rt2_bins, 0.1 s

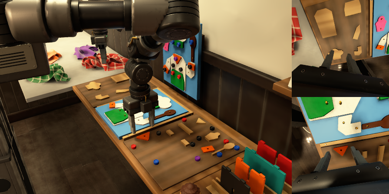R 388 -183 49, -1 0 -100, 98 20 -1, 64. L 365 262 149, 0 0 -100, -28 -96 0, 41. Base. Camera 153 -964 607, 27 83 -48, 94 -34 -6

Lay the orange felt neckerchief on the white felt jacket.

0 128 128 122 129 127 130 107 128 128 128 128 128 128 161 128 128 128
